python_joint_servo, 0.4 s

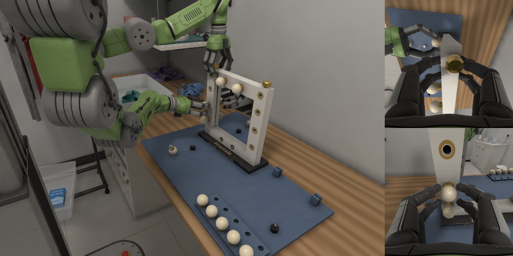R joints -52 2 28 56 90 61 -24, 580 140 957, 96 0 -27, 0 -100 0, 28, tips 18 -22 147, 18 22 147, -18 24 147, -18 -24 147. L joints -8 29 60 25 122 145 -47, 630 119 1108, 6 0 -100, 100 5 6, 26, tips 19 23 145, 18 -19 143, -18 -19 143, -18 23 145. Torso joints 791. Base. Camera 40 -646 1391, 46 74 -50, 86 -52 2
right.servo_j([-0.913, 0.042, 0.488, 0.970, 1.577, 1.071, -0.417])
right.gripper.move(0.028)
right.move_thumb(0.018, -0.022, 0.147)
right.move_index(0.018, 0.022, 0.147)
right.move_middle(-0.018, 0.024, 0.147)
right.move_ring(-0.018, -0.024, 0.147)
left.servo_j([-0.145, 0.507, 1.049, 0.443, 2.129, 2.529, -0.817])
left.gripper.move(0.026)
left.move_thumb(0.019, 0.023, 0.145)
left.move_index(0.018, -0.019, 0.143)
left.move_middle(-0.018, -0.019, 0.143)
left.move_ring(-0.018, 0.023, 0.145)
torso.move(0.791)
base.move(0.000, 0.000, 0.000)

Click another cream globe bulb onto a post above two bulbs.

right.servo_j([-0.932, 0.006, 0.512, 1.000, 1.580, 1.101, -0.442])
right.move_middle(-0.018, 0.022, 0.147)
right.move_ring(-0.018, -0.022, 0.147)
left.servo_j([-0.144, 0.503, 1.015, 0.462, 2.149, 2.504, -0.795])
left.gripper.move(0.012)
left.move_thumb(0.019, -0.017, 0.122)
left.move_index(0.018, 0.028, 0.110)
left.move_middle(-0.018, 0.027, 0.110)
left.move_ring(-0.018, -0.028, 0.109)
